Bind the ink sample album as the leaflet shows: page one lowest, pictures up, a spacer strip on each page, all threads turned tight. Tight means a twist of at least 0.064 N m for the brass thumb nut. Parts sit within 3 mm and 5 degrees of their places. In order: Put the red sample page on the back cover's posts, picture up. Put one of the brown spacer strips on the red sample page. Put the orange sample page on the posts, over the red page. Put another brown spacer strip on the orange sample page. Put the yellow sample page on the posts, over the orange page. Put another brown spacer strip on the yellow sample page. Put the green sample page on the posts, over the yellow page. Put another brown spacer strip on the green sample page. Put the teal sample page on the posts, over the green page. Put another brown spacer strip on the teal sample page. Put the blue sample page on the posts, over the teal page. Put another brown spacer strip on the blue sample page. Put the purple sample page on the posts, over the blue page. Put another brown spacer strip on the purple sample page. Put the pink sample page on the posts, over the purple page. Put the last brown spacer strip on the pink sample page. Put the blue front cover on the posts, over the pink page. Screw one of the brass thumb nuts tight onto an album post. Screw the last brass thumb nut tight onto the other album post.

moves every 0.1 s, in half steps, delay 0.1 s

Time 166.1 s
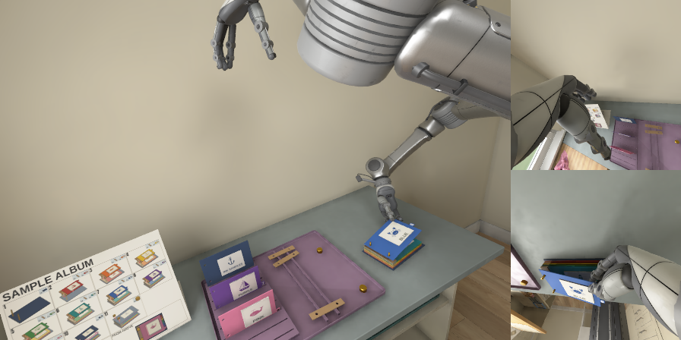C523 R603656447485511402518598508000t518545634i525558635m507558635r489553631e679575491 L498497405500600500587500451103t509510633i525388635m506387635r489387631e529495317

Rt501517493
R501498498t501517493
Rt501517493
Rt501517493
Rt501517493
Rt501517493
Rt501514494i498490496m500494497
Rt500506498i499496499m500497499
Rt500499500i500501500m499500500
Rm500501500r500501500
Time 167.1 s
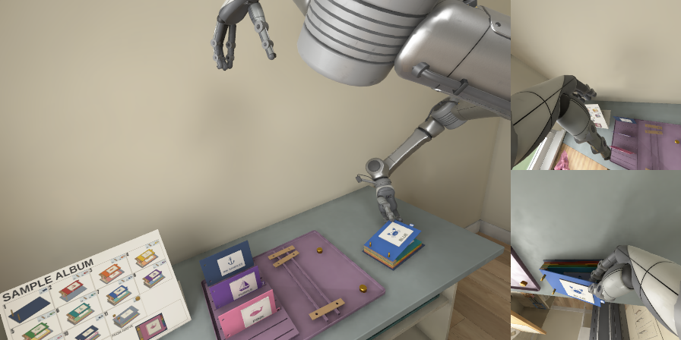C523 R603657447485511402518598508000t518545634i524559635m507558635r489553631e679576491 L498497405500600500587500451103t509510633i525388635m506387635r489387631e529495317

Ri500501500m500501500r500502500
Rt500500499i500501500m500501500r500502500
Rt500498500i500502500m500502500r500503500
Rt499493500i500506500m500507500r500507500
Rt498490500i500509500m500509500r500508499
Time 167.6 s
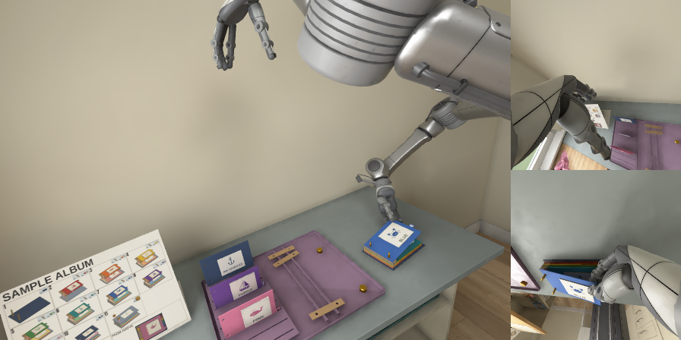C523 R603657447485511402518598508003t517542634i525562635m507561635r489556631e679576491 L498497405500600500587500451103t509510633i525388635m506387635r489387631e529495317

Rt498490500i500509500m500509500r500512500
Rm500505500r500511500
hold
Ri501500500
Ri500499500
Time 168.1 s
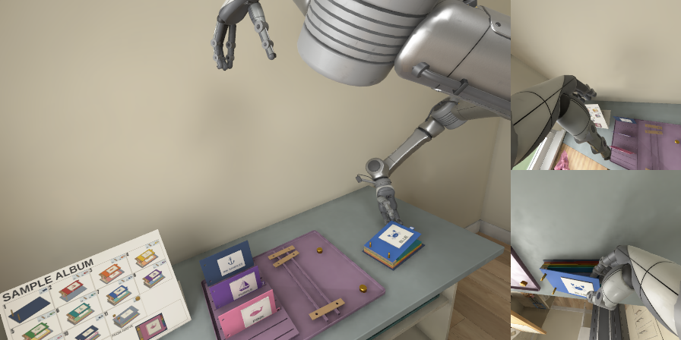C523 R603657447485511402518598508025t515531634i525572635m507572635r489571631e679576491 L498497405500600500587500451103t509510633i525388635m506387635r489387631e529495317

R501498496502498499500
R502498493507498496500
R502496491510498493500
R499494490516498491500
R497494488523496487500
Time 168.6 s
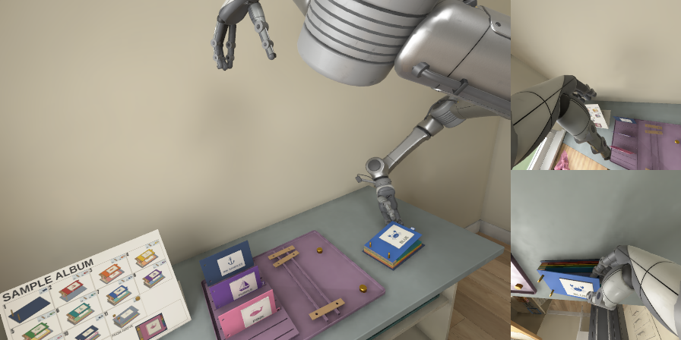C523 R603657446487517402521597514024t515530634i525571635m507572635r489572631e678574491 L498497405500600500587500451103t509510633i525388635m506387635r489387631e529495317

R499494488527494484500
R501494487526494482500
R509496489525494485500
R520498490523494487500
R531498491519494495500e495474505
